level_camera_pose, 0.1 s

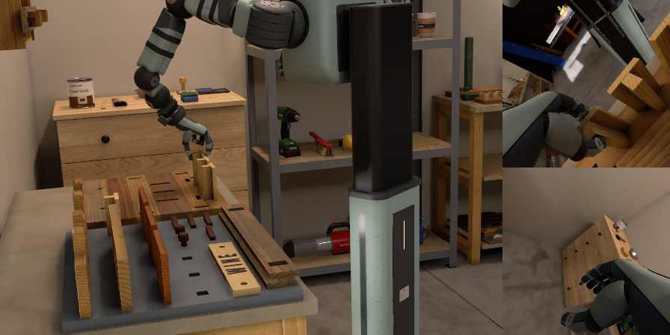R 121 266 2473, -1 100 0, -85 -1 53, 50, tips 13 8 105, 18 71 106, 3 71 105, -10 72 102. L -171 438 2036, 1 100 3, -98 2 -21, 27, tips 13 -19 104, 19 -59 105, 5 -59 105, -8 -36 47. Base. Camera 540, -1 23 97, 100 5 0
R530566868499600500415499553050t500500500i500500500m500500500r500500500 L457610759501600503402502479027t500500500i500500500m500500500r500500500 B500500500

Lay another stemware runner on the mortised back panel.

Rm500499500 L457611759501600503402502479013t501488497i499507499m500506498
